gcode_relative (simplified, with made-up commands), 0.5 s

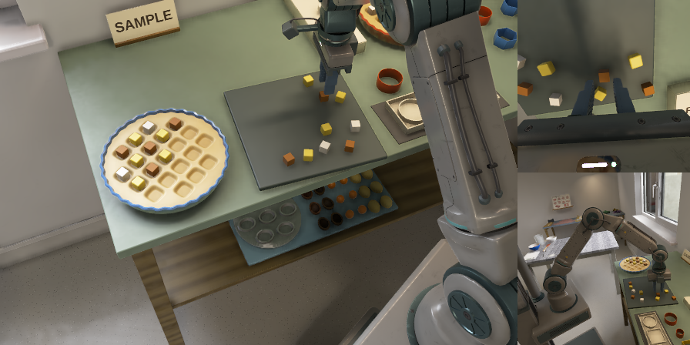R 537 -264 61, 0 0 -100, 82 -58 0, 27. Camera 107 407 829, 40 -43 -81, -73 -68 1

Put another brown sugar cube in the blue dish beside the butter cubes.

G91 G1 X1.7 Y0.9 Z-25.1 A0.0 B0.0 C0.3 S24.5
